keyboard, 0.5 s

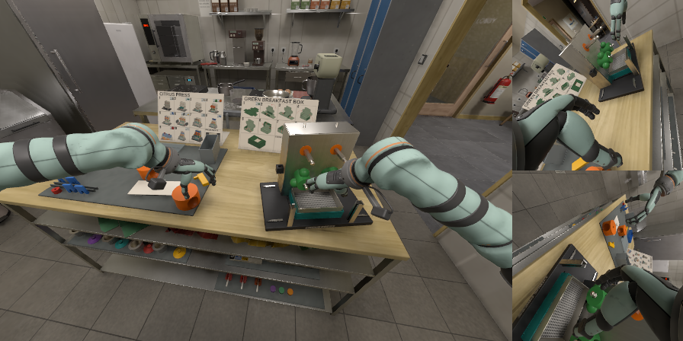R 199 348 333, 33 85 41, -91 16 39, 69, tips 12 -1 105, 18 80 106, 3 80 105. L -159 349 346, 1 100 0, -73 1 -68, 68, tips 13 1 104, 18 -80 105, 4 -80 105. Base. Camera 548, 0 63 78, 100 0 0

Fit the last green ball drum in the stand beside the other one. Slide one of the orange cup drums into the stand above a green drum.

R> d6 s2 x1 L> d6 r2 s2 x1 B 13 33 -0.6
